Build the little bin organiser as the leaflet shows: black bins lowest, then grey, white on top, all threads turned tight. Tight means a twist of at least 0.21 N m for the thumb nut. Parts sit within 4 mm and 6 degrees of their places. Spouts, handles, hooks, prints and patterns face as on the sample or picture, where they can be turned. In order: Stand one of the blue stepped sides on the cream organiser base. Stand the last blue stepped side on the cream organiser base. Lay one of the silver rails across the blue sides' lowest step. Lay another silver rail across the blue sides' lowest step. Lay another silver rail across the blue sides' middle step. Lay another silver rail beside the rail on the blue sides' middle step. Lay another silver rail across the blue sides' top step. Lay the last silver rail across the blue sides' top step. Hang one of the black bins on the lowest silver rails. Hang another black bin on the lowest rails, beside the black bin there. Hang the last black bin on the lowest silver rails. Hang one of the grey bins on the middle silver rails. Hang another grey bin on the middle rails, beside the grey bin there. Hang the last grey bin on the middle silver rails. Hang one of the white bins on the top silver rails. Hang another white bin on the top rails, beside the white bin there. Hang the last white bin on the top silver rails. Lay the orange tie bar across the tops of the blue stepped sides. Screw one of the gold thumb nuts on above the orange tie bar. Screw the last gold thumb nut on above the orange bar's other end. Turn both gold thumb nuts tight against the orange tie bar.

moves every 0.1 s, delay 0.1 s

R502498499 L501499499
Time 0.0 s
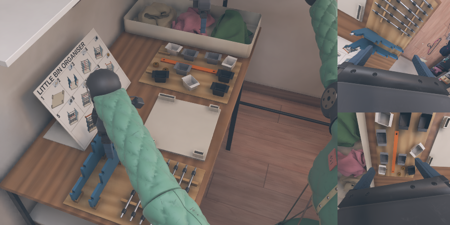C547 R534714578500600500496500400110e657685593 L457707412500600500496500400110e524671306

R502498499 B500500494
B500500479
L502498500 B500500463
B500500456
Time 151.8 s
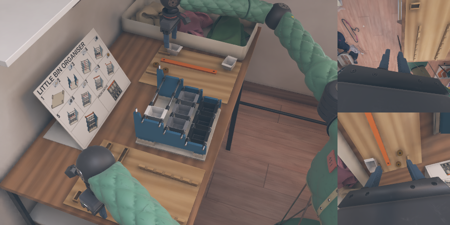C547 R500738581500600499458499409068e622714594 L456722363500600500560501580022e546660272

R508523548501502500500
R508525546
R507527542501501501500
R507528536500502501500
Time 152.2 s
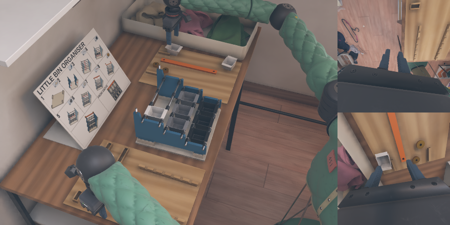C547 R503750601500600500456500410068e628715594 L456722363500600500560501580022e546660272

R505526523
R503522513
R501517505501500500500
R501511500
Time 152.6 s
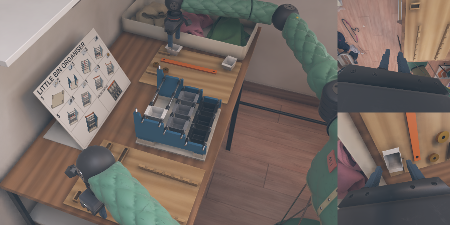C547 R504760608500600499455499411068e630716595 L456722363500600499560501580022e546660272

R501506498
hold
hold
hold
R501506499
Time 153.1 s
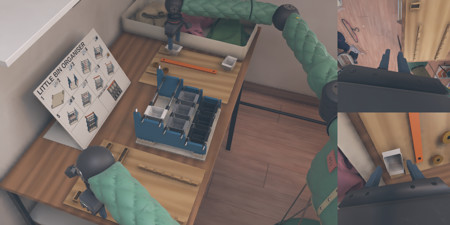C547 R504762608500600500455500411068e630716595 L456722363500600499560501580022e546660272

R500515500
R500517500500499500500
R501514499
R502507499
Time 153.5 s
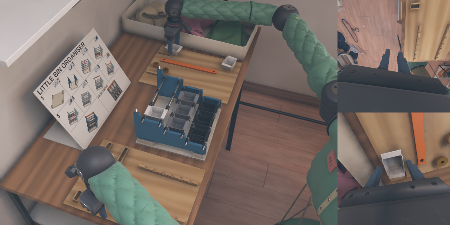C547 R503768608500600500455500411068e630716595 L456722363500600499560501580022e546660272

hold
hold
R500497499500500500480
R500498499
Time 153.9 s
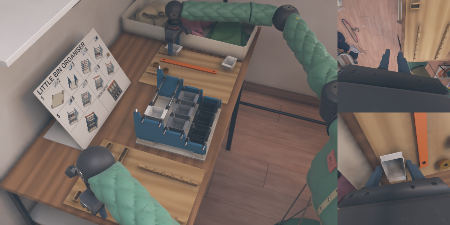C547 R504770608500600500455500410068e630716595 L456722363500600500560501580022e546660272

hold
hold
hold
hold
R501488498500500500496
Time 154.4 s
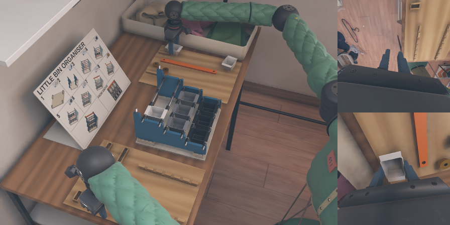C547 R504770608500600500455500410051e630717595 L456722363500600499560501580022e546660272

R501478495
R499467484
R498463471500499500500
R497463462
